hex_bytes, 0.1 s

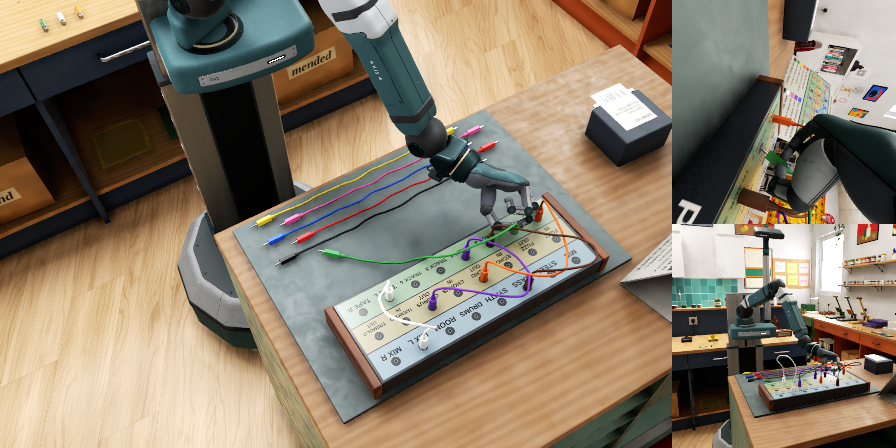R 250 1057 722, 23 52 -82, 97 -11 21, 2, tips 19 33 107, 19 55 109, 7 45 63. Base. Camera 1147, -6 81 58, 100 7 0

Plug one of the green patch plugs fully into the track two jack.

8118037FA819847808FFF7F38047FA7FD7F17F7800800800800800800
